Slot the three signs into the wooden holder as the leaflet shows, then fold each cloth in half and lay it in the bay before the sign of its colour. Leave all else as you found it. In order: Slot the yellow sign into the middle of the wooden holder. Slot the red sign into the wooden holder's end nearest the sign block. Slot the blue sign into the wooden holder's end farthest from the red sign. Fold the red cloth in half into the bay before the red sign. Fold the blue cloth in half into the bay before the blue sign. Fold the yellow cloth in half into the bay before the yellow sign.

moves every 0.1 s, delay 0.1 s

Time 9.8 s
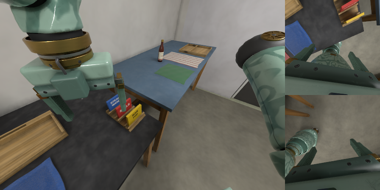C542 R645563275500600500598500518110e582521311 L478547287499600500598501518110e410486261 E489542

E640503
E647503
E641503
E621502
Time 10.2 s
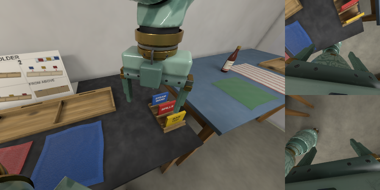C543 R646563190500600500592500462110e614521255 L513547291499600500593501462110e442486306 E522543

E590502
E554501
hold
hold
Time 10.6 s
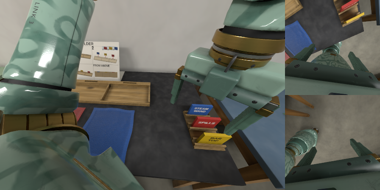C543 R622563140500600500572500431110e615521212 L535547283499600500572501431110e474486323 E544543

hold
hold
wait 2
R494496498500501501500 L503502500500502500460
R487491495499501503500 L508506501500505500460
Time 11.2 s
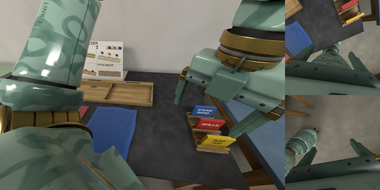C543 R620563138500600500571500429110e615521210 L536547283499600500571501429110e476486323 E545543

R475484490497503505500 L515512502500510500460
R464477486496504507500 L521518502500514500472
R455472484496505509500 L526522502500518500500
R452470483496505510500 L529523503500519499500
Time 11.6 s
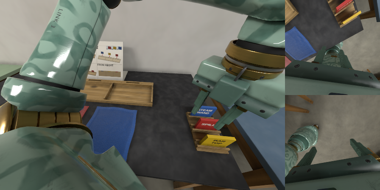C543 R611557134493600497568502427110e614516208 L542551283499600500561501421042e483490325 E545543

R449468485496506511500 L531524504500520499500
R448467489497507512500 L531524504500520499500
R448467495498508512500 L530524503500520499500
R448467501498509512500 L530524503500520499500
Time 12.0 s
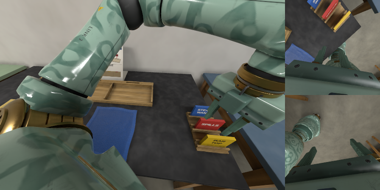C543 R590544129478597493561508421110e613509203 L554561285499600500537500407042e495501326 E545543

R448466508499510511500 L531524503500520499500
R450467514501511511500 L530524504501519499500
R452467521502512511500 L528523503501518499500
R455467526503513511500 L525520503500517499500
